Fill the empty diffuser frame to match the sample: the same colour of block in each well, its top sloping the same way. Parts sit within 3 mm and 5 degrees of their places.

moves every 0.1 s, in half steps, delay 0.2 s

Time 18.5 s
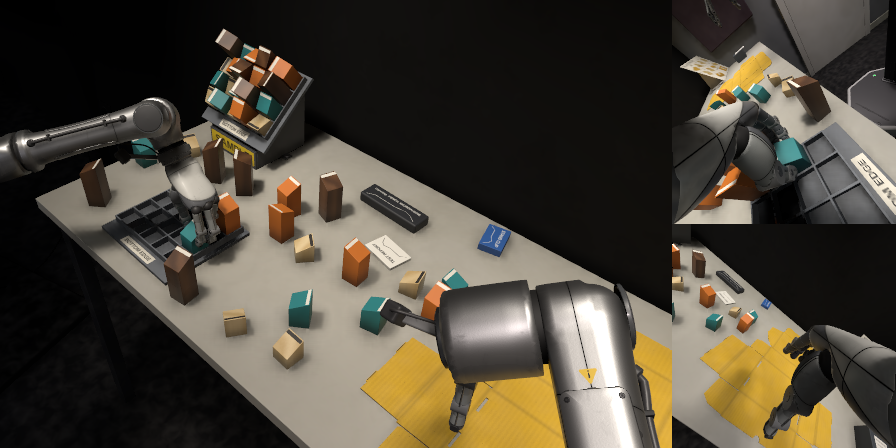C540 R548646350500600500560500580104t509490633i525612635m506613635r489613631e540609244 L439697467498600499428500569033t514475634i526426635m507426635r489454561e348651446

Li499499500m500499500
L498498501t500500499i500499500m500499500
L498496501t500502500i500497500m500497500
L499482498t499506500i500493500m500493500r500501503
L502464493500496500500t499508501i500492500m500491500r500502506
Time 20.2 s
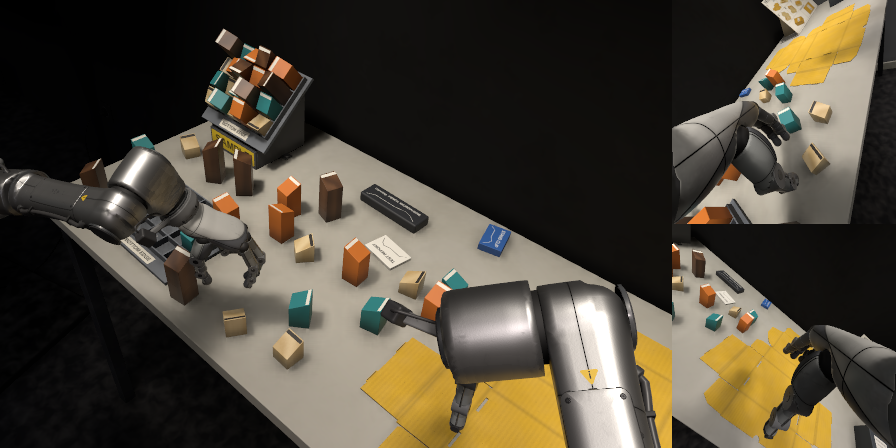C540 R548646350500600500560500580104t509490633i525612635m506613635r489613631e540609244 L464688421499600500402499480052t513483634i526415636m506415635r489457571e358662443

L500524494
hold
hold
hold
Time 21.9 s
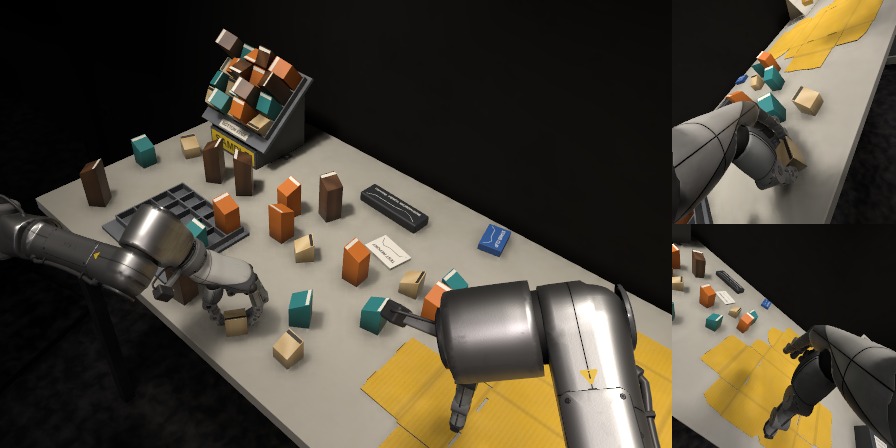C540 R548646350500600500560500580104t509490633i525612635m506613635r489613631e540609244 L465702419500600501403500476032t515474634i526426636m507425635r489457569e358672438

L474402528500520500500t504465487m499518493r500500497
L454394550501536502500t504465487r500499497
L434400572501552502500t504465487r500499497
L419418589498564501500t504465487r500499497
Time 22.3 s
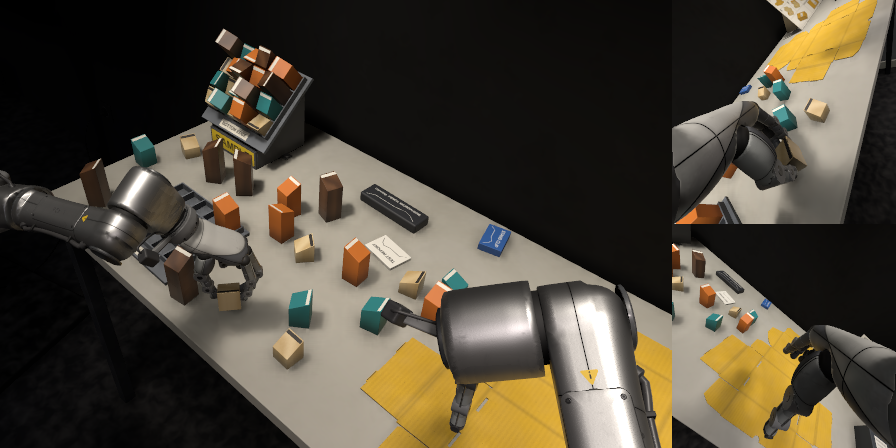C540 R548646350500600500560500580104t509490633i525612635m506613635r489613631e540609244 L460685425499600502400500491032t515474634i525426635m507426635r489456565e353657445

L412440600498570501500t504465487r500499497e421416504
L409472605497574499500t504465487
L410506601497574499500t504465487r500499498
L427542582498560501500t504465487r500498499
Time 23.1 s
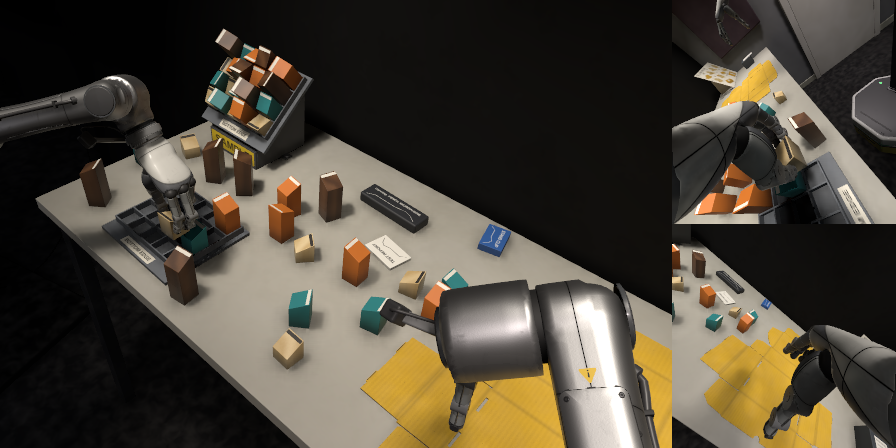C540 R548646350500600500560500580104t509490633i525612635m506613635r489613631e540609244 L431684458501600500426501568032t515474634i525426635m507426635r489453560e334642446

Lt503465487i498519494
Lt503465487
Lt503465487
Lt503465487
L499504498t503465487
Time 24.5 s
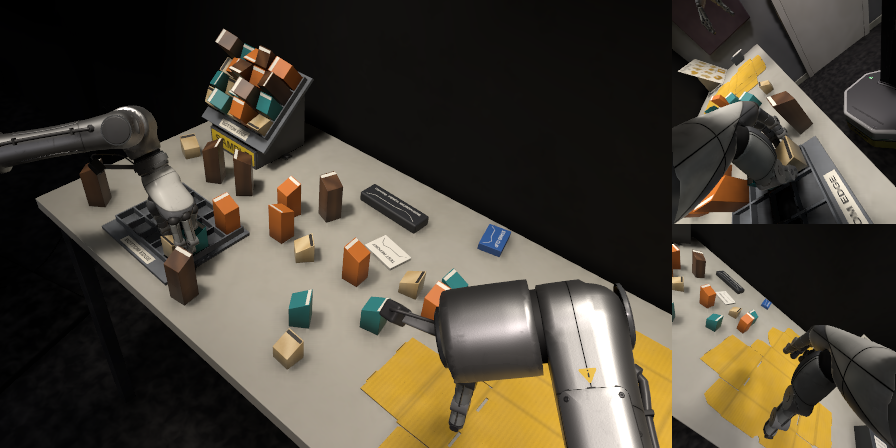C540 R548646350500600500560500580104t509490633i525612635m506613635r489613631e540609244 L431698458499600500427500568032t515474634i526426635m507426635r489453560e335650444

L499512498t503465487
L497508499t503465487
Lt503465487
Lt503465487
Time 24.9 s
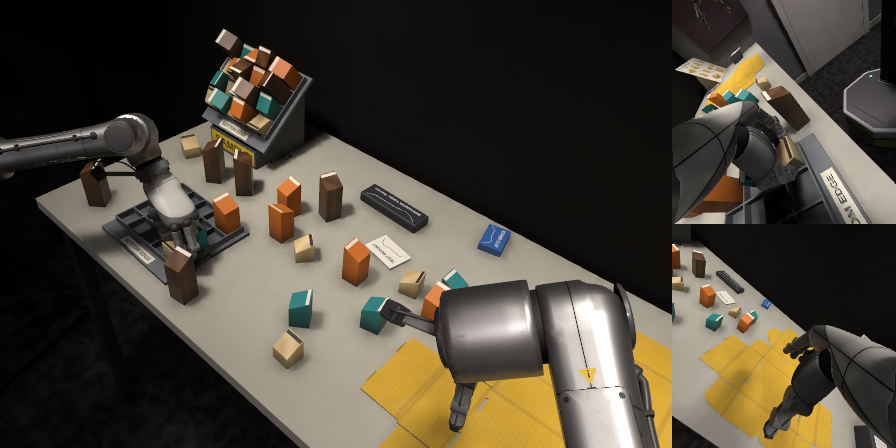C540 R548646350500600500560500580104t509490633i525612635m506613635r489613631e540609244 L431701458499600500427500568032t515474634i526426635m507426635r489453560e335651444

Lt503465487
Lt503465487
Lt502473491i499514496m499513495
L500500500t501491498i500505499m500505499
L500502500t500501500i499500500m500499500
Li499499500
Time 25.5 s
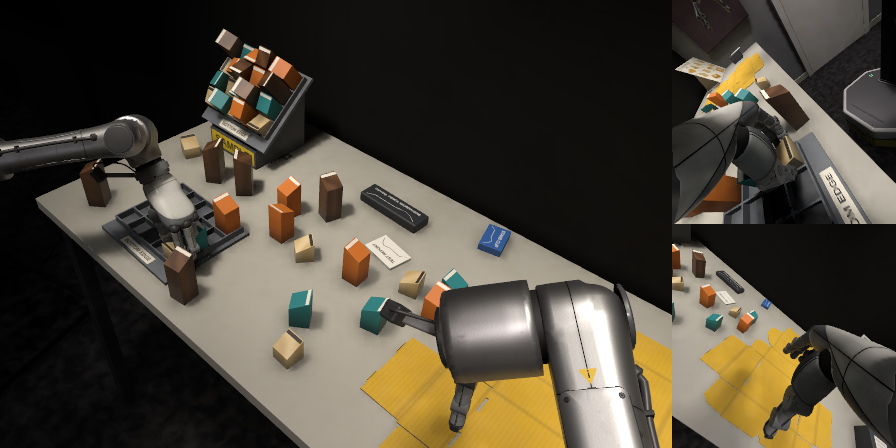C540 R548646350500600500560500580104t509490633i525612635m506613635r489613631e540609244 L431701458499600500427500568032t515474634i526426635m507425635r489453560e335651444

L497500499i499499500m500499500
Lt500499500i500499500m500499500
L497494499t500502500i500497500m500497500
L497480499t499506500i500493500m500493500r500502503
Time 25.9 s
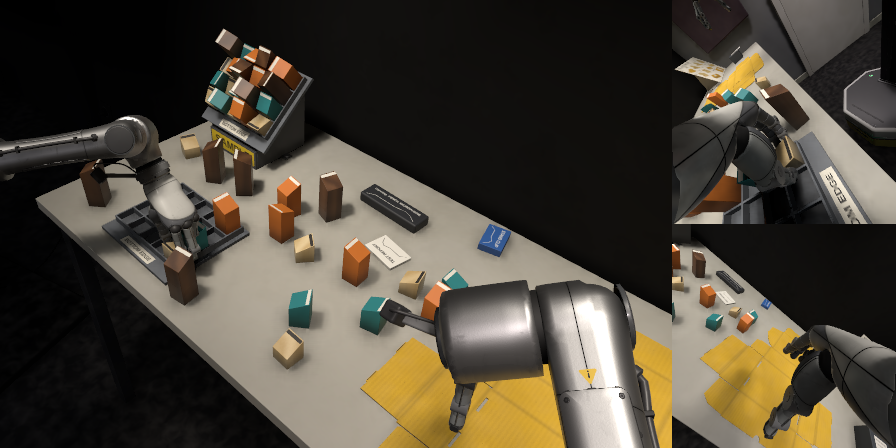C540 R548646350500600500560500580104t509490633i525612635m506613635r489613631e540609244 L431702458499600500427500568036t514476634i525424636m507424635r489453560e335651444

L499462498t499508500i500491500m500491500r500503507
L501432497t499506500i500494500m499494500r500503507
L506406492t500502500m499498500r500501506e505452513
L525404474r500500504
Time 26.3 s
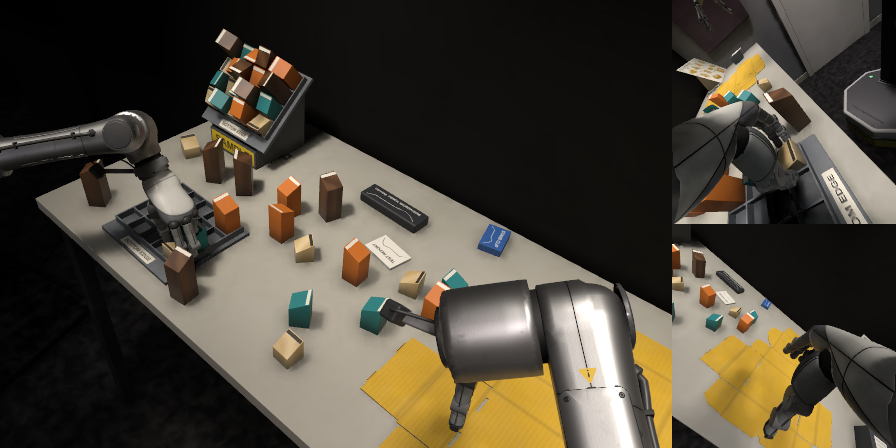C540 R548646350500600500560500580104t509490633i525612635m506613635r489613631e540609244 L431696458500600500427500568050t513483634i526416636m507416635r489456565e335648445

L548420454r500500503
L575448430
L593472415499502498500
L600492408
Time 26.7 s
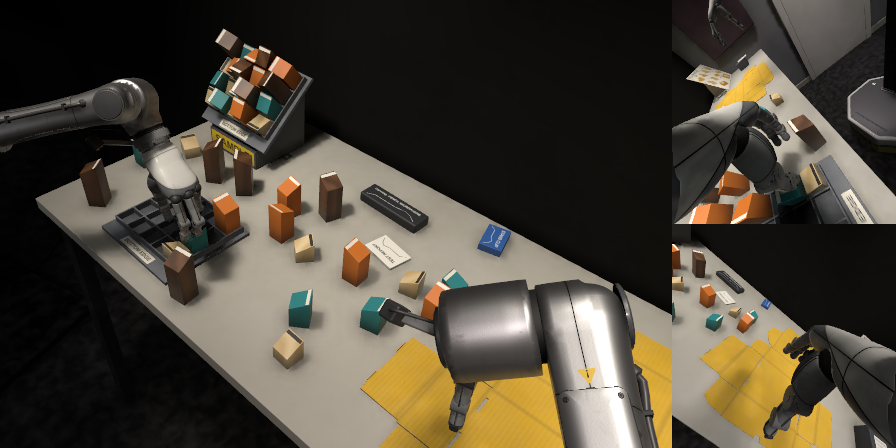C540 R548646350500600500560500580104t509490633i525612635m506613635r489613631e540609244 L439678451499600501427499568052t513484634i526415636m507415635r489456570e342641448

L601506408499502498500
L601518406
L601526406499502498500
L600536408
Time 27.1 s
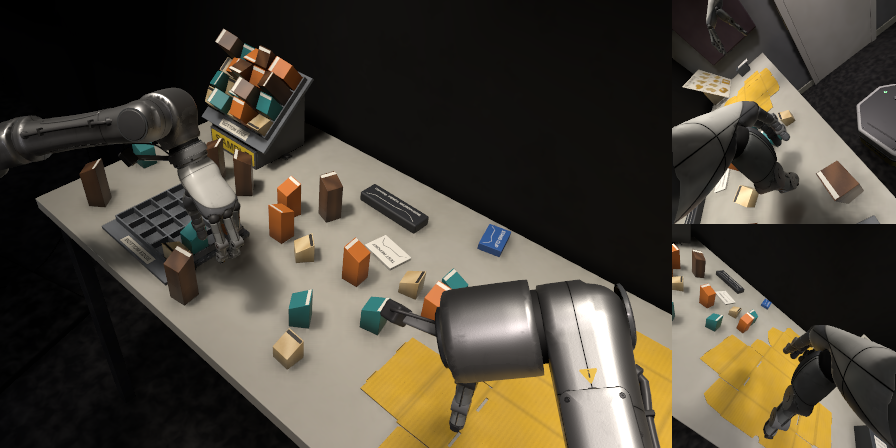C540 R548646350500600500560500580104t509490633i525612635m506613635r489613631e540609244 L460677432499600500428499569052t513483634i526415636m507415635r489456571e362645449

L595544412501502497500e596532477
L585550420501502496500e588530474
L573552430501502496500
L548546454
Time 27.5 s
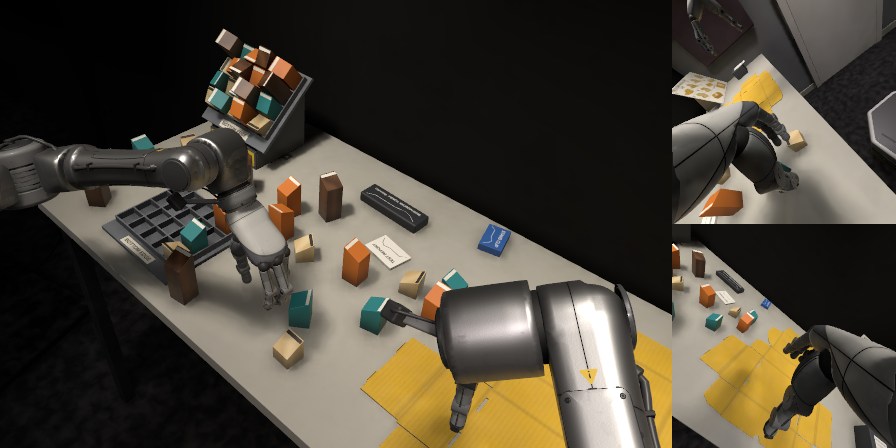C540 R548646350500600500560500580104t509490633i525612635m506613635r489613631e540609244 L481685413499600500429499570052t513483634i526415636m507415635r489456571e383651444

L524534477
L507520491
L499508498499500498500
hold
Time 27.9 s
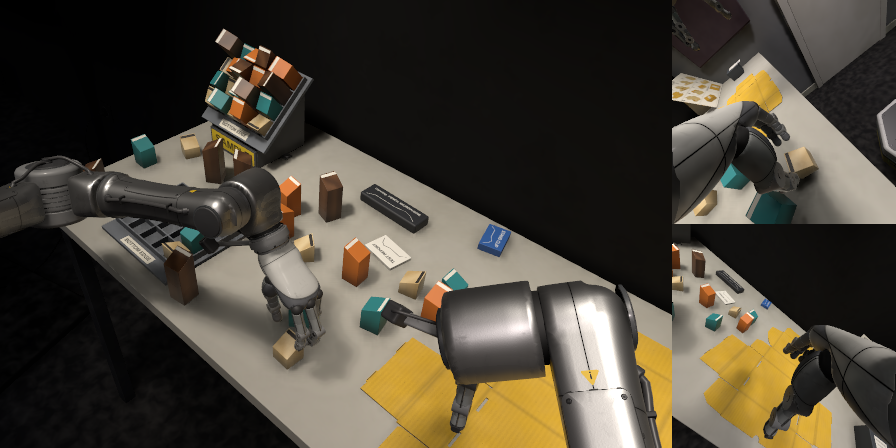C540 R548646350500600500560500580104t509490633i525612635m506613635r489613631e540609244 L490694404500600500429500571052t513483634i526415636m507415635r489456571e390656441

hold
L498518501t500498500i500502500m500502500
L496538501500502500500t501495500i500506500m500505500
L496542501t501495500
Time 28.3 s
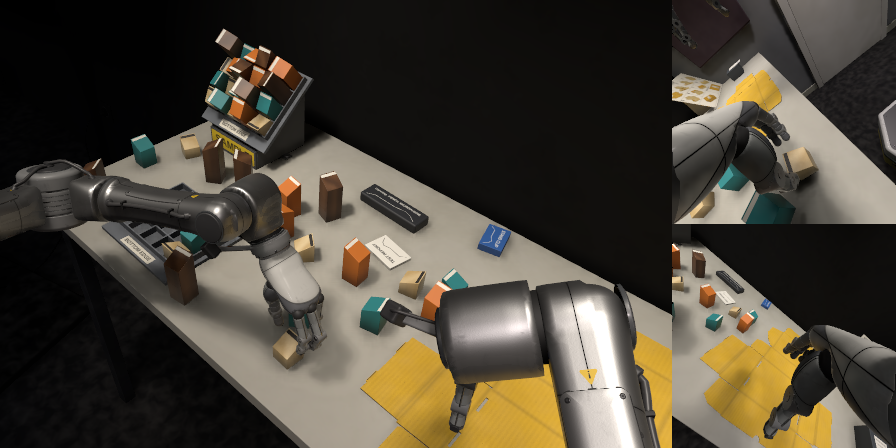C540 R548646350500600500560500580104t509490633i525612635m506613635r489613631e540609244 L491695404500600500430500571052t513483634i526415636m507415635r489456571e390657440

L496532499t501495500i500506500m500505500
L497518499t501496500i500506500m500505500
Lt501496500i500506500m500505500
Lt501496500i500506500m500505500
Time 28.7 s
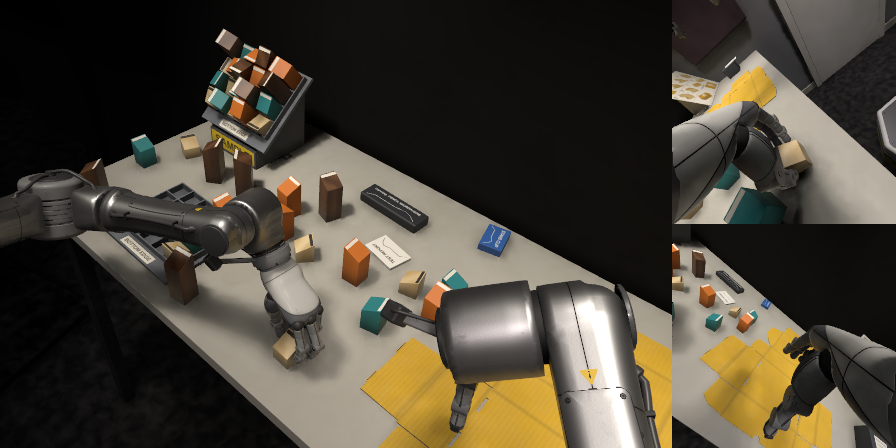C540 R548646350500600500560500580104t509490633i525612635m506613635r489613631e540609244 L490703404500600500430500572040t514478634i526422636m506421635r489456571e389661439

Lt500501500i500501500m500505500
Lt500498499i500503499m500501499
L496496501t501484497i499508498m500505498r500500499
L491484505t503470492i498514496m500510496r500500497
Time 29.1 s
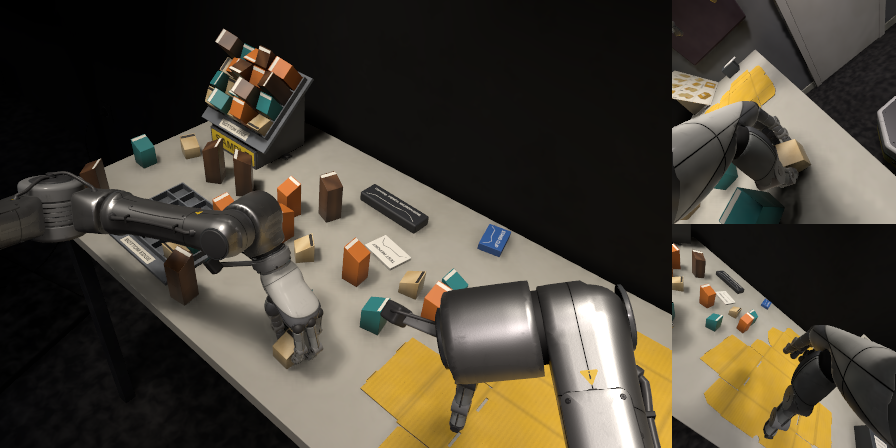C540 R548646350500600500560500580104t509490633i525612635m506613635r489613631e540609244 L491704404500600500430500572036t514478634i526426636m506426636r489456571e389661439

L484470514t504463487i498518494m500516494
L462454538t504465488i498519494r500500497
L440446565t504465488i497520494m499517494r500500497
L422446586500498500500t504465488r500500497
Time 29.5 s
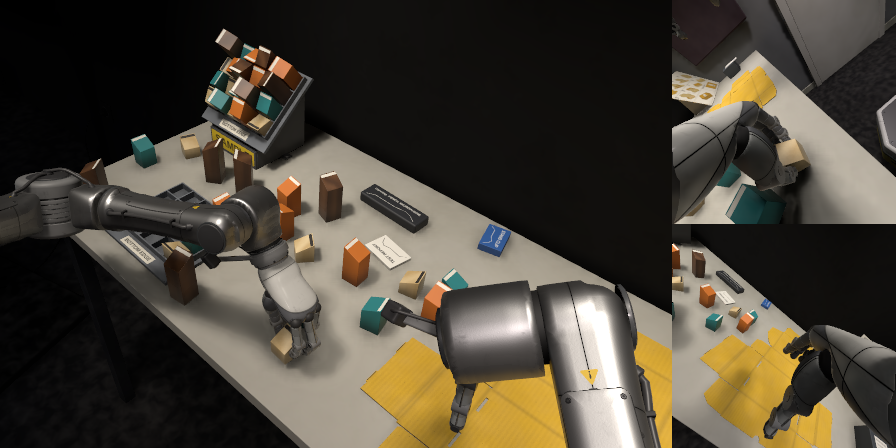C540 R548646350500600500560500580104t509490633i525612635m506613635r489613631e540609244 L488700407500600500430500572032t515474634i526427636m507426635r489456568e385657441

L411452596t504465488r500499497
L406458600t504465488r500499497
L406462602499498503500t504465488r500499497
L404470603t504465487r500499497
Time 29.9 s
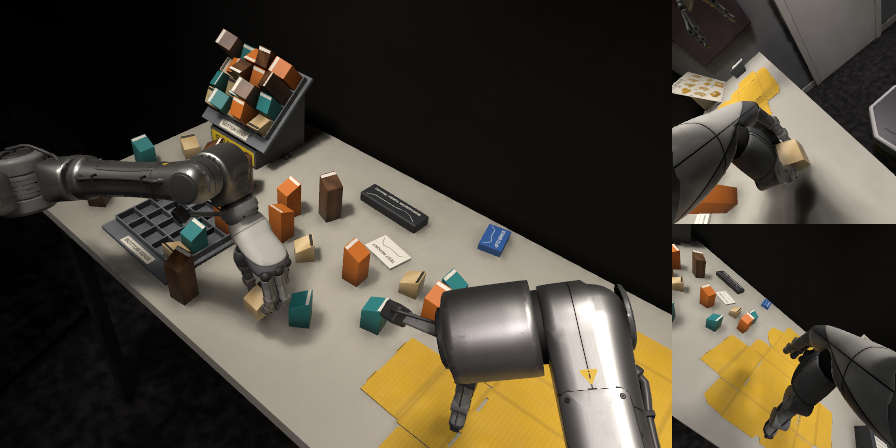C540 R548646350500600500560500580104t509490633i525612635m506613635r489613631e540609244 L472689425501600500429500571032t514475634i525427636m507426635r489456564e367650447

L405474605t504464487
L403480605t504465487r500499498
L403484605501498502500t503465488r500499499e441472499
L403490605t503465487e449470499
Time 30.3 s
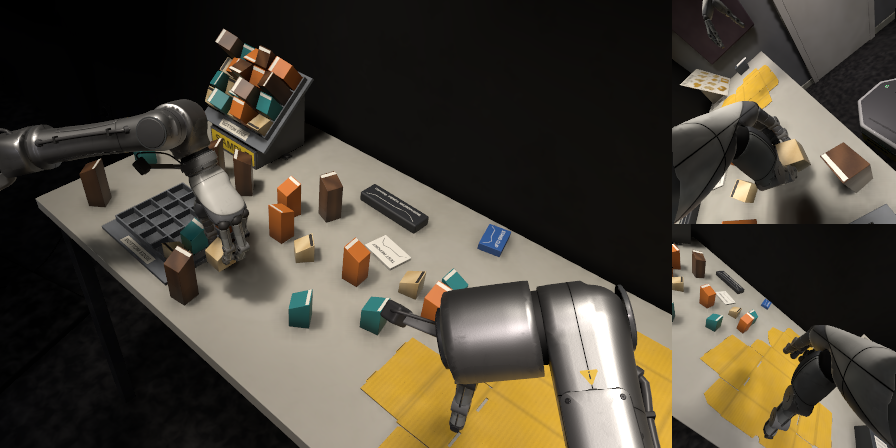C540 R548646350500600500560500580104t509490633i525612635m506613635r489613631e540609244 L453683447501600500429500570032t514474634i525427636m507426635r489454561e351644448

L403496605t503465487
L403508605501498502500t503465487
L406522602t503465487
L417542590501498502500t503465488
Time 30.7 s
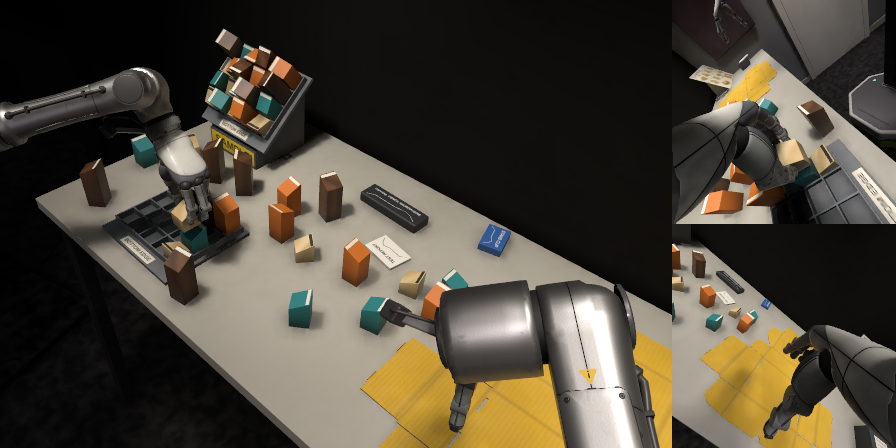C540 R548646350500600500560500580104t509490633i525612635m506613635r489613631e540609244 L433681470501600500428500570032t514474634i525427636m507426635r489454560e341640448

L432556572t503465488
L457554542t503465488
L481542517t503465487
L493522505t503465487
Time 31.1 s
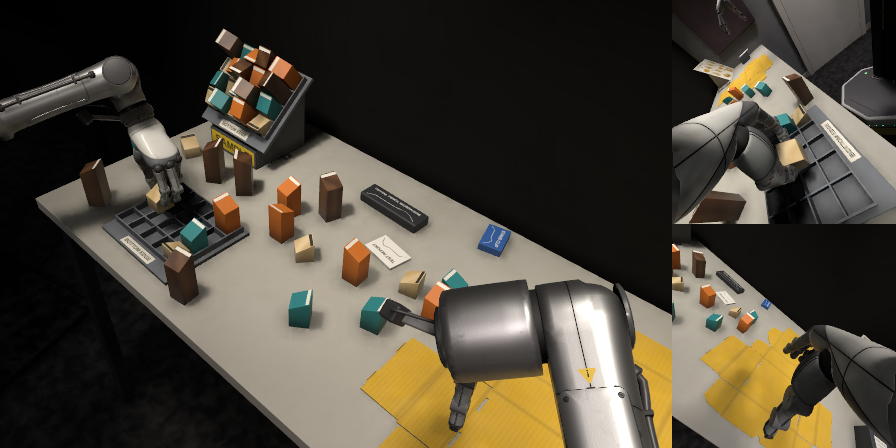C540 R548646350500600500560500580104t509490633i525612635m506613635r489613631e540609244 L417691488501600500427501569032t514474634i525427636m507426635r489454560e340643447

L497508499t503465488i498520494
Lt503465488
Lt503465488
Lt503465487
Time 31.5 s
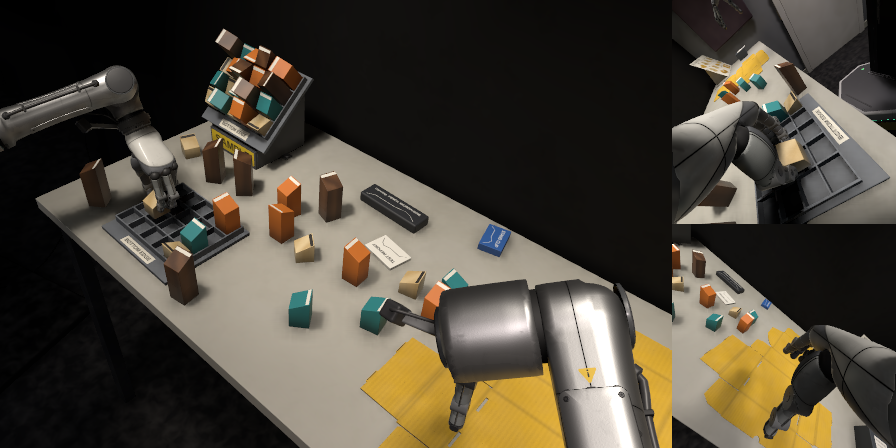C540 R548646350500600500560500580104t509490633i525612635m506613635r489613631e540609244 L416695489500600500427500569032t514474634i526427636m507426635r489454560e340644447

L499504498498498501500t503465487
L501508497498496501500t503465487
L501512497497496499500t503465487
L499514498t503465487
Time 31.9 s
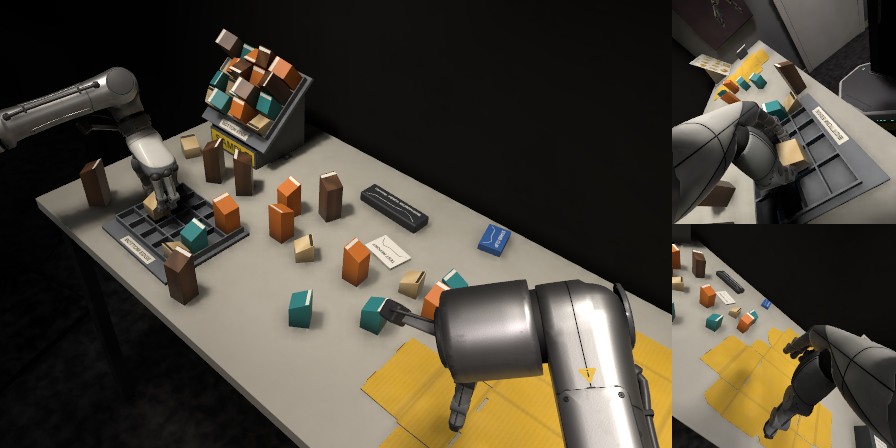C540 R548646350500600500560500580104t509490633i525612635m506613635r489613631e540609244 L416696489499600499426500568032t514474634i526427636m507426635r489454560e340645447

L499516498t503465487
L499516498t503465487
L499512498t503465487e507500502
L497508499t503465487
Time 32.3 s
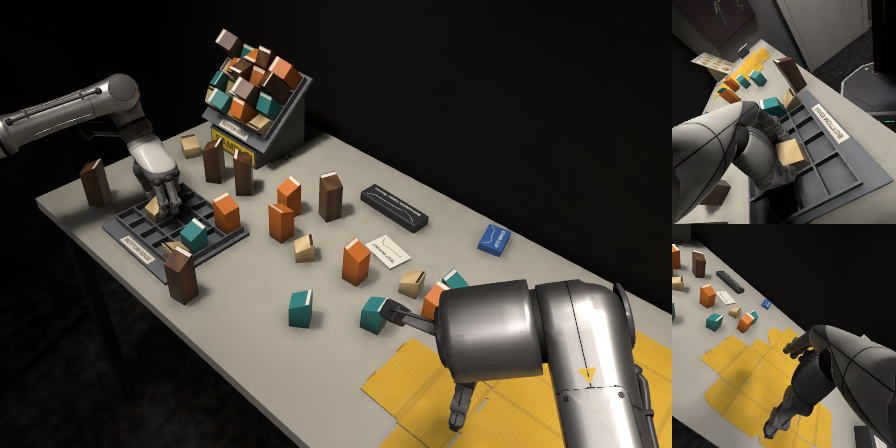C540 R548646350500600500560500580104t509490633i525612635m506613635r489613631e540609244 L416700489500600499426501567032t514474634i526427636m507426635r489454560e341647446

Lt503465487
Lt503465487
L499498498t503465487
Lt503465487
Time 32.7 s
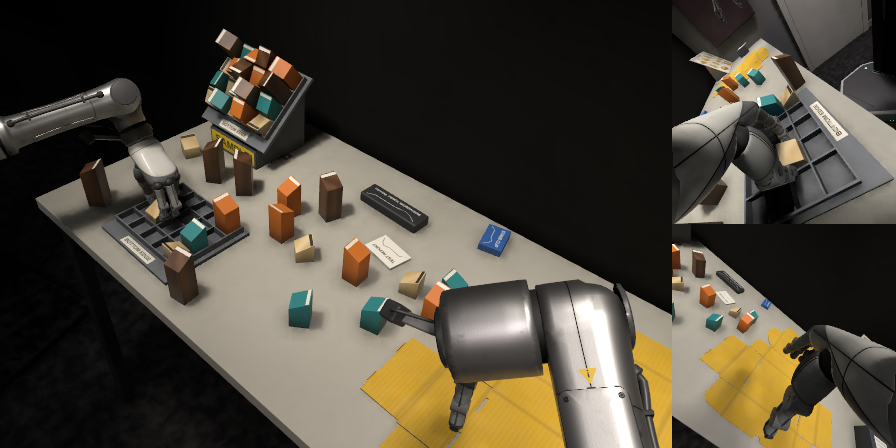C540 R548646350500600500560500580104t509490633i525612635m506613635r489613631e540609244 L416701489500600499426501567032t514474634i526427636m507426635r489454560e340646446

Lt502473492i498515496m499513495
L499500498t500491498i499505499m500504499
Lt500501500i500499500m500499500
hold
Li500499500m500499500
L497498499t500500499i500499500m500499500
L497496499t500502500i500497500m500497500
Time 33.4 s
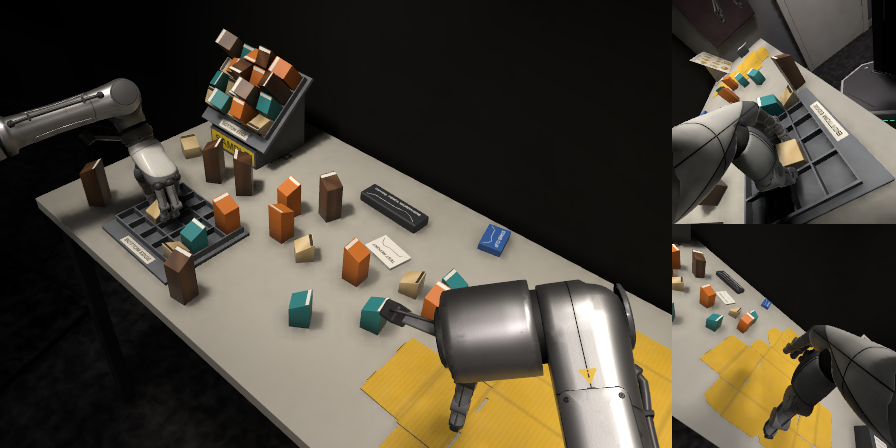C540 R548646350500600500560500580104t509490633i525612635m506613635r489613631e540609244 L416701489500600499426501567036t514477634i526425636m507424635r489454560e341646446

L497484499t499505500i500493500m500493500r500501503
L494468500500498500500t499507500i500491499m500491500r500501506
L479444507500490500500t499505500r500501506
L458428514500480500500m500498500r500501506
L433422525500468500500r500501505
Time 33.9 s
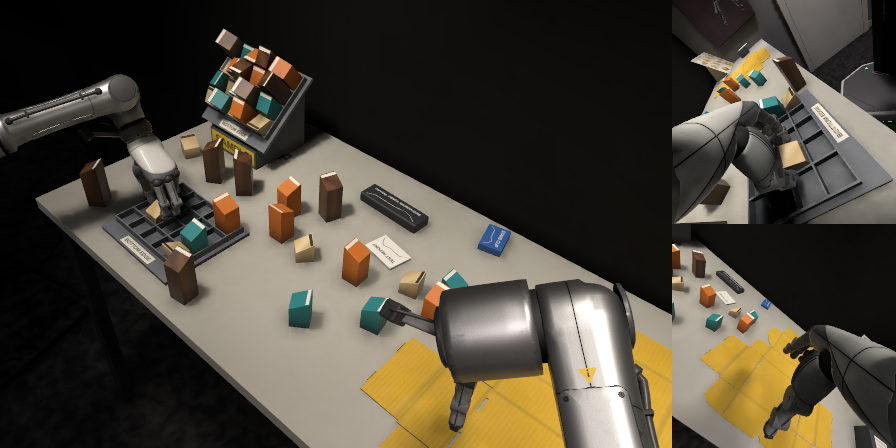C540 R548646350500600500560500580104t509490633i525612635m506613635r489613631e540609244 L415697489500600499425501566050t513482634i526417636m507416636r489455564e338643447

L411428535500458500500r500502504
L399442543500450500500t500499500e422456476
L393458545500448500500i500501500e422454470
L400476541500452500500e432466468
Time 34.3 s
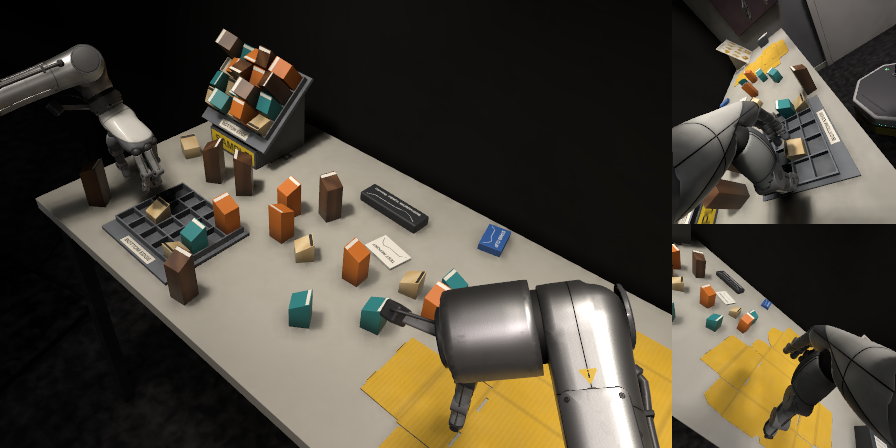C540 R548646350500600500560500580104t509490633i525612635m506613635r489613631e540609244 L400682496500600499410500545053t513484634i526415635m507415636r489456570e322634443

L412492535503458501500
L440506523503472501500
L467512514500484500500
L487510505
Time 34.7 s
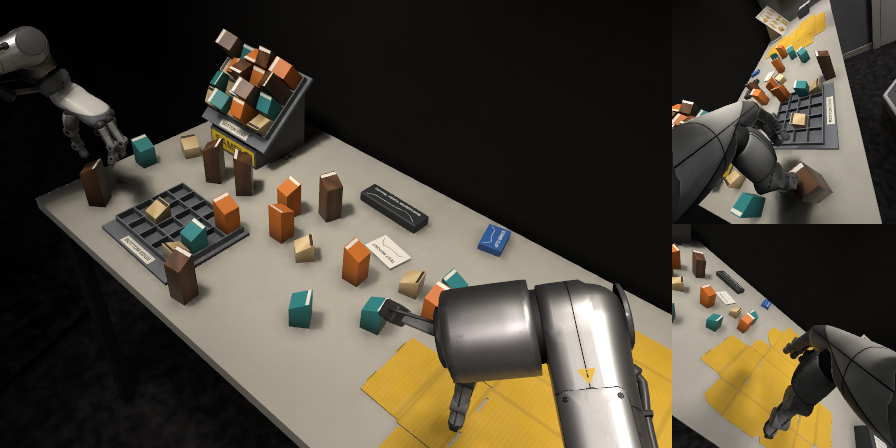C540 R548646350500600500560500580104t509490633i525612635m506613635r489613631e540609244 L381678505500600500401500512051t513483634i526416635m507416636r489457571e310629437

hold
hold
hold
hold
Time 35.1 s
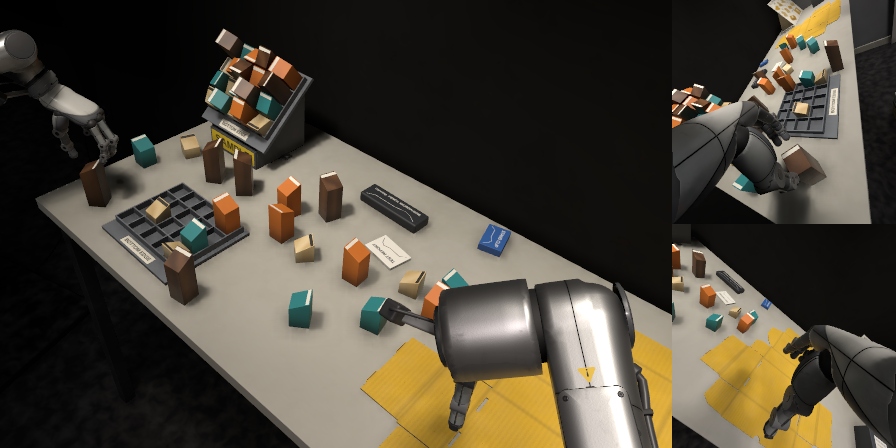C540 R548646350500600500560500580104t509490633i525612635m506613635r489613631e540609244 L378680506500600499400500508051t513483634i526416635m507416636r489457571e309629436

hold
hold
L501498497
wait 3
L499524498502498499500t501497500i500503500m500504500
L499546498t501495500i500505500m500505500
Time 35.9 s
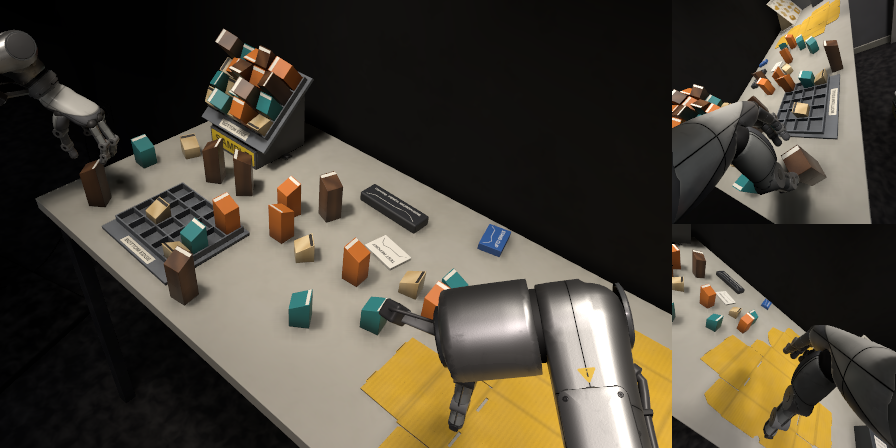C540 R548646350500600500560500580104t509490633i525612635m506613635r489613631e540609244 L378680506500600500400500508051t513483634i526416635m507416636r489457571e309629437

L499552498m500505500
L497538499t501496500i500504500m500505500
L499522496t501496500i500504500m500505500
Li500504500m500506500
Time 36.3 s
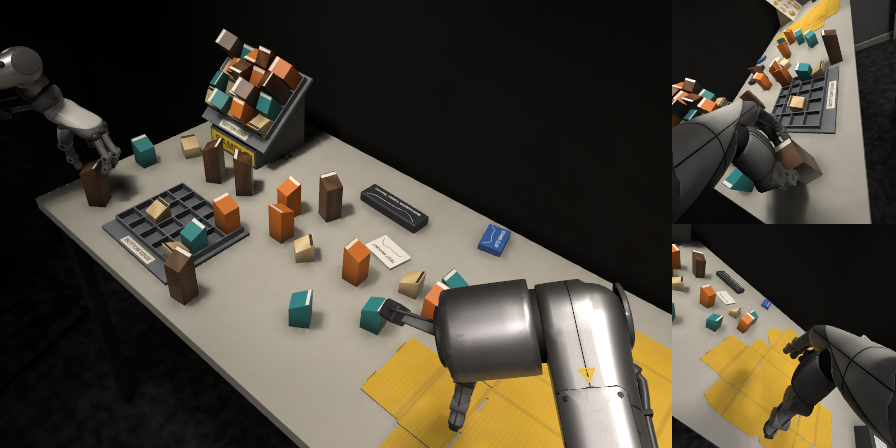C540 R548646350500600500560500580104t509490633i525612635m506613635r489613631e540609244 L378689506500600500400500507041t514478634i526421635m507421636r489457571e309633436

Lt501496500i500504500m500506500
L499496498t500501500i500504500m500501499
Li500504500
L501496497t501494499i499502500m500505499
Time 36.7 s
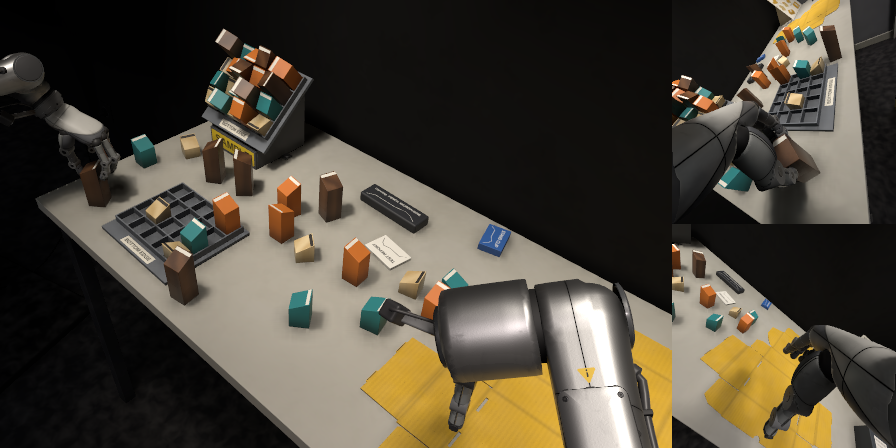C540 R548646350500600500560500580104t509490633i525612635m506613635r489613631e540609244 L378690506500600500400500507036t514477634i526425635m507426636r489457571e309634436

L507482495500496500500t502478495i499507498m499511497r500499498
L519466493500492500500t504466490i498512496m499516494r500500497
L550448487500482500500t504463488i498516495m499518493r500500497
L581436478502470499500t504465488m499519492r500500497
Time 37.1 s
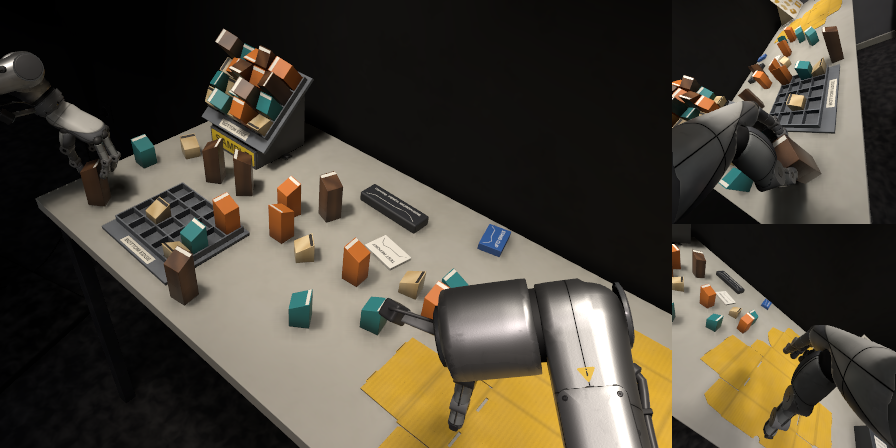C540 R548646350500600500560500580104t509490633i525612635m506613635r489613631e540609244 L380687505500600500400500505033t514475634i526426635m506427635r489456569e309632436

L607430472502460499500t503465488r500500497
L620432469500454500500t503465488r500500497e530474519
Re503506503 L628438466500452500500t503465488r500499497e545486527
L630444466502450499500t503465487r500499497
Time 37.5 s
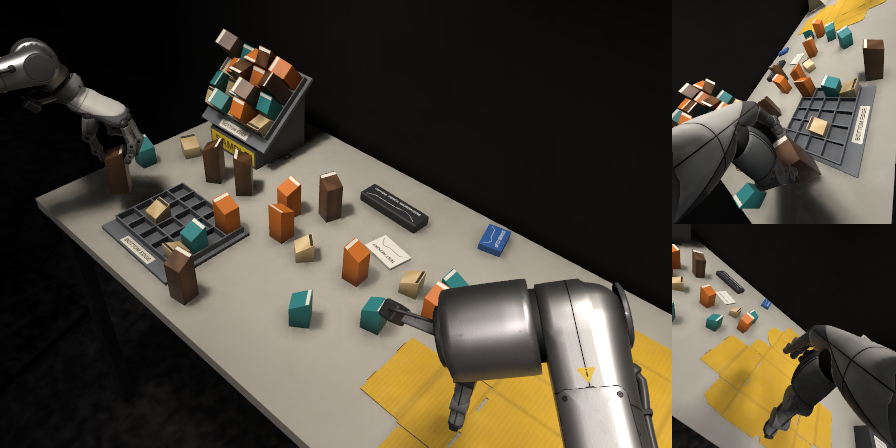C540 R548646350500600500560500580104t509490633i525612635m506613635r489613631e540609244 L401674500499600500403499477032t514475634i526427635m506427635r489457565e312627438

L632450467501450497500t503465487r500499497
L631458468501450497500t503465488
L624470468502454499500t503466488r500499498
L608482471502460499500t503465488
